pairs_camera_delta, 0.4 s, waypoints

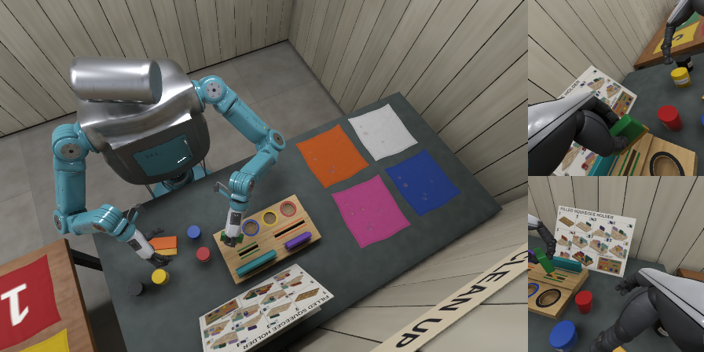R -348 242 1021, 41 14 90, 34 90 -29, 93, tips 15 -7 124, 21 101 125, 4 101 125. L -118 213 1039, -13 54 83, 7 -83 55, 15, tips 15 -33 124, 20 -62 125, 4 -62 126. Base. Camera 2016, 6 -42 -91

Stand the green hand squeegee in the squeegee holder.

R: position x=-54 y=+9 z=+11 rotation rx=-8.5 ry=-14.9 rz=+15.6 grip=-1 thumb thumb_x=+0 thumb_y=+1 thumb_z=+0 index index_x=+0 index_y=-1 index_z=+0 middle middle_x=+0 middle_y=-1 middle_z=+0 | L: position x=+43 y=+13 z=+6 rotation rx=+8.1 ry=-9.1 rz=-23.2 grip=-15 thumb thumb_x=+1 thumb_y=-18 thumb_z=-6 index index_x=+0 index_y=+12 index_z=-4 middle middle_x=+1 middle_y=+8 middle_z=-3 | base forward=+0 left=+0 turn_left=+0.0
